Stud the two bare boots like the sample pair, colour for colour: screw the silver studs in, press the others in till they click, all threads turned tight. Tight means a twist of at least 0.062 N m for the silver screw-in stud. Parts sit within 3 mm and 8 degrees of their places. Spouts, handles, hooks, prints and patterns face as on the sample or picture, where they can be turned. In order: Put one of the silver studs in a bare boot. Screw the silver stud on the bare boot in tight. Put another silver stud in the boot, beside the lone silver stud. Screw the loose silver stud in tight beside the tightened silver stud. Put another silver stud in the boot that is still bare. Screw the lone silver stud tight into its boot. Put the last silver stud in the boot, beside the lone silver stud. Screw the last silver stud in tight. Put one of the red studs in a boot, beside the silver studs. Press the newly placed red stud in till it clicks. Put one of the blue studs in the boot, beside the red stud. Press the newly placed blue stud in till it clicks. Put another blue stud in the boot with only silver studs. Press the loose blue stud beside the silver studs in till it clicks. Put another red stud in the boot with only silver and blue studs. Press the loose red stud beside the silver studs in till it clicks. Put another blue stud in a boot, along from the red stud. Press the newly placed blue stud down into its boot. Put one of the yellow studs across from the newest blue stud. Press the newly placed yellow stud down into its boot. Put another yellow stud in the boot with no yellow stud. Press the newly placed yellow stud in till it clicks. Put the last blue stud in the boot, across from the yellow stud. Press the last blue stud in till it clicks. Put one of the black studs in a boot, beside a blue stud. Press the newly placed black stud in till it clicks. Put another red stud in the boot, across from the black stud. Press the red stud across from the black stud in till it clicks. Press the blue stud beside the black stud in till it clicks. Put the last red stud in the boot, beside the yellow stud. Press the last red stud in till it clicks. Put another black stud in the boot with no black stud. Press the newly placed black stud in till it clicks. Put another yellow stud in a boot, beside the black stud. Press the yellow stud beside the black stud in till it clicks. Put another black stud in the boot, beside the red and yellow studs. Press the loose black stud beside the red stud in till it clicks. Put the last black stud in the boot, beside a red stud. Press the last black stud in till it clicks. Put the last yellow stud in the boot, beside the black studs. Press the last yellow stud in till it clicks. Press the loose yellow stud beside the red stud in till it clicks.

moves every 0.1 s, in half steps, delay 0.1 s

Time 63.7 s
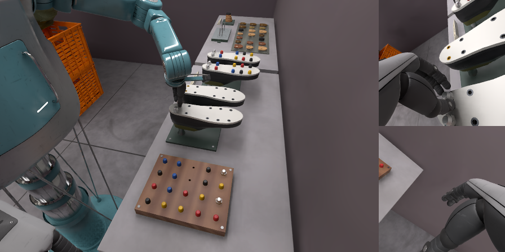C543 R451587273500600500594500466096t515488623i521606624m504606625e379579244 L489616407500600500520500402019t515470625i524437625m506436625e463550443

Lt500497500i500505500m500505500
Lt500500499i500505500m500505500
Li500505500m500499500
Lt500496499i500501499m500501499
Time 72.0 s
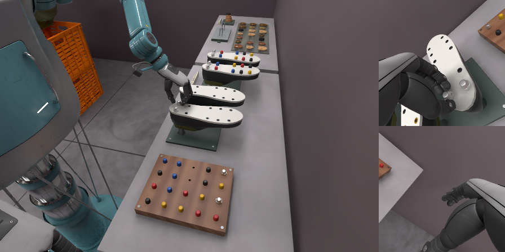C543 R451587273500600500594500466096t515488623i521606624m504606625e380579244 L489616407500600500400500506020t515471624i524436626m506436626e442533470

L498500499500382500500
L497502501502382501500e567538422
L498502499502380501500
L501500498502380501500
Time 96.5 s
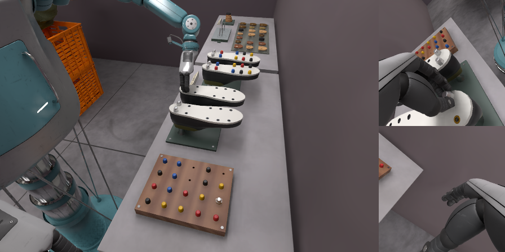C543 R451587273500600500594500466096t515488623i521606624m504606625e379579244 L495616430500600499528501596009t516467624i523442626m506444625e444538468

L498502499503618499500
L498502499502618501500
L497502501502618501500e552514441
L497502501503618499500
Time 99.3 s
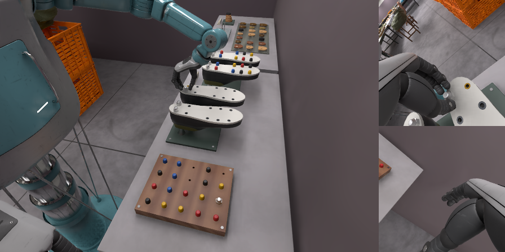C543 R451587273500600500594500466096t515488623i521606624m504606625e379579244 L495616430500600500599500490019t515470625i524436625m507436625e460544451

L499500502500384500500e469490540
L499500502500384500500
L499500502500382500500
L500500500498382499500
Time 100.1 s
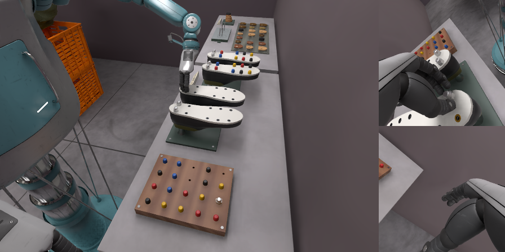C543 R451587273500600500594500466096t515488623i521606624m504606625e379579244 L495615431499600501498499600019t515470625i524436625m507436625e440535471

L496498498499420497500
L498500499500434500500
L498502499500438500500
L498500499498448499500
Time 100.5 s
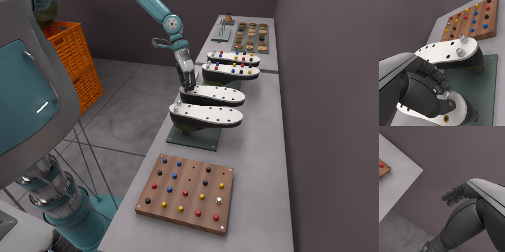C543 R451587273500600500594500466096t515488623i521606624m504606625e379579244 L495616431499600501443499582019t515470625i524436625m507436625e432526476

L498498499498460499500
L498500499500464500500
L501500498500466500500
L501500498500466500500
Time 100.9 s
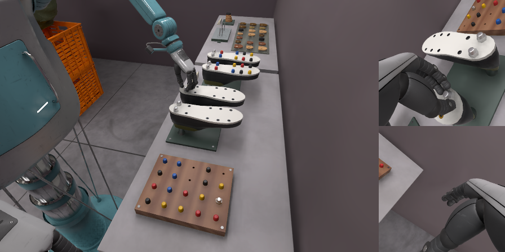C543 R451587273500600500594500466096t515488623i521606624m504606625e379579244 L494616431500600501421500562019t515470625i524436625m507436625e429523477

L500500500500464500500
L500500500500458500500
L500500500500448500500
L503500499498438499500
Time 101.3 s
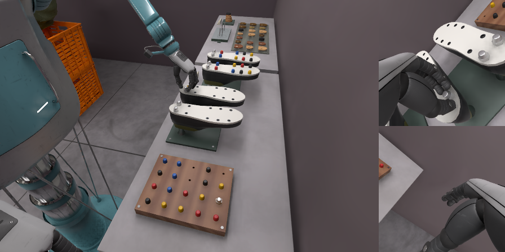C543 R451587273500600500594500466096t515488623i521606624m504606625e379579244 L494616431499600501407499537019t515470625i524436625m507436625e429523477

L503498499498432499500
L503498499500416500500
L501500498500396500500
L501500498501384498500
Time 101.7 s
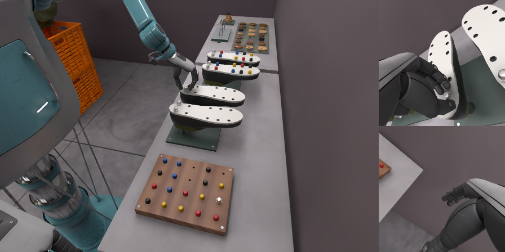C543 R451587273500600500594500466096t515488623i521606624m504606625e379579244 L494615430499600500401499483019t515470625i524436625m507436625e431527476

L500500500500386500500
L499502502502420501500
L498502499
L498500499502492501500
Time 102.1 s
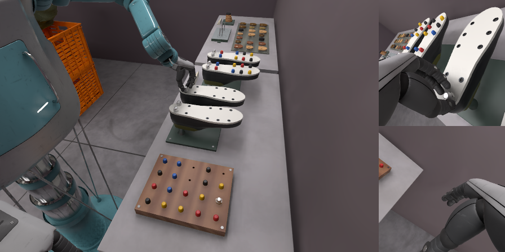C543 R451587273500600500594500466096t515488623i521606624m504606625e379579244 L495615430501600500433500426019t515470625i524436625m507436625e441538470

hold
hold
L502502501499454502500e527520476
L502502501499406502500
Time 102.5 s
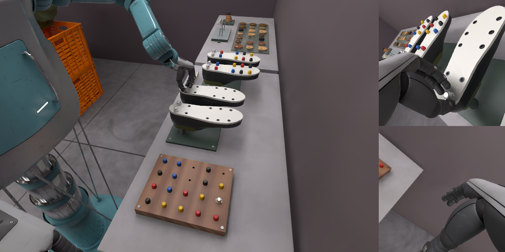C543 R451587273500600500594500466096t515488623i521606624m504606625e379579244 L494615431500600500436500423019t515470625i524436625m507436625e442539469

L501500498500384500500
L499500497500384500500e545540445
L498504499500394500500
L500506500502412501500
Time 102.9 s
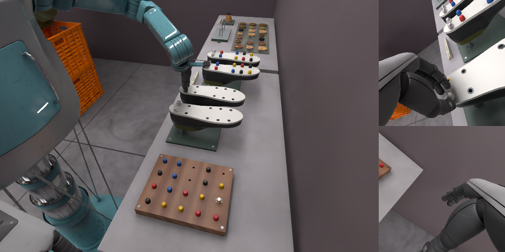C543 R451587273500600500594500466096t515488623i521606624m504606625e379579244 L495616430500600499512499401019t515470625i524436625m507436625e452548459

L500506500502448501500
L500502500500480500500
hold
hold
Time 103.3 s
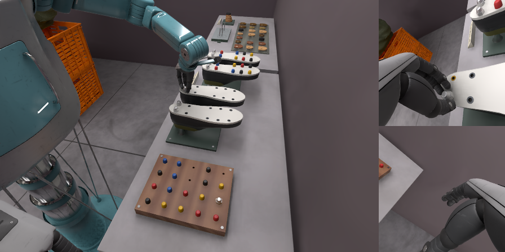C543 R451587273500600500594500466096t515488623i521606624m504606625e380579244 L495616430500600500544500410019t515470625i524436625m507436625e455551454

hold
Lt500494500i500504500m500505500
hold
Lt500494500i500504500m500505500
Lt500500499i500504500
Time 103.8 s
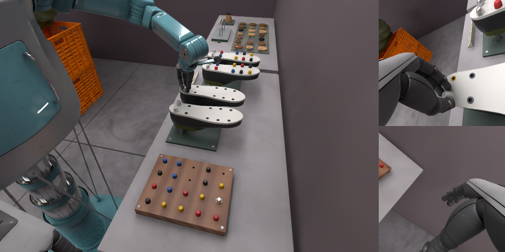C543 R451587273500600500594500466096t515488623i521606624m504606625e380579244 L495616430500600500543500410013t515468625i524439625m507440625e455551454

Li500504500m499500500
Li500505500
Lt500497499i499500500m500502499
Lt500491498i499502499m500504498
Lt501488497i499503498m500505498
Lt501487497i499505498m500505498
L500500500500520500500t501487496i499505498m500506497
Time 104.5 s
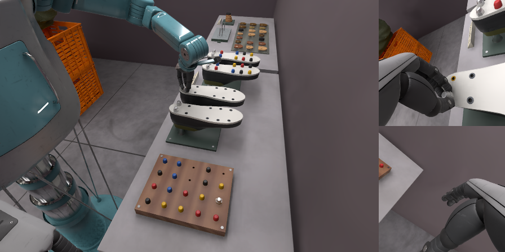C543 R451587273500600500594500466096t515488623i521606624m504606625e380579244 L495616430500600500543500410010t516467624i524442625m506441625e455551454

L500500500500554500500t501486496i499506498m500507497
L499500502500584500500
L499500502500604500500t501486495
L499500502500614500500t501484495i498507498m499508497
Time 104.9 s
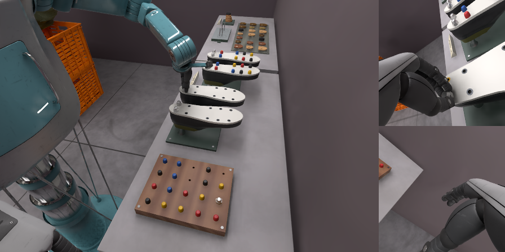C543 R451587273500600500594500466096t515488623i521606624m504606625e380579244 L495616430500600500490500400009t516466624i524443625m507441625e450548460

L500500500500616500500t501482493i498507497m499509496
L499500502500616500500t501481493i498508497
L499500502500616500500
L499500502500618500500
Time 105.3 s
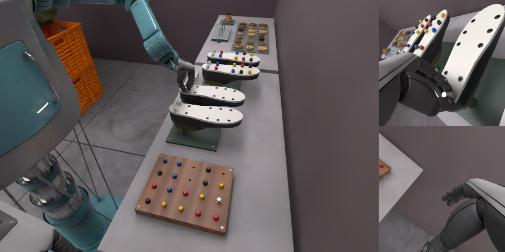C543 R451587273500600500594500466096t515488623i521606624m504606625e380579244 L495616430500600500426500433009t516466624i524443625m507441625e442540469

L499500502500618500500
L501500503498606499500
L501500503498588499500
L499500502497574501500
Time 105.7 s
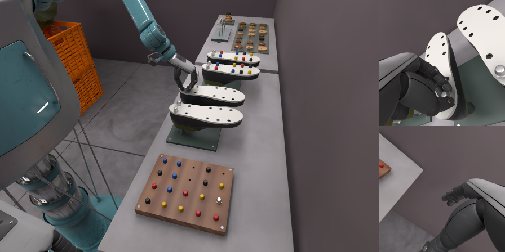C543 R451587273500600500594500466096t515488623i521606624m504606625e379579244 L494616430500600501401500513009t516465624i524443625m507441625e430525477

L499500502499566502500
L501500503500552500500
L501500503498540499500t501483494m499511495
L501500503498534499500
